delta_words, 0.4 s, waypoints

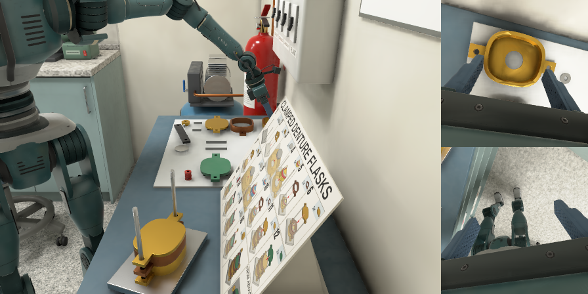R -447 122 488, 0 100 0, -76 0 -65, 110. L 182 447 1224, 43 90 -2, 0 -2 -100, 87. Base. Camera 1347, 0 43 90, 100 0 0

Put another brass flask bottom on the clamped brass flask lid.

R right 0 L right 1 down 2 tipaway 0 close 32 B500500500
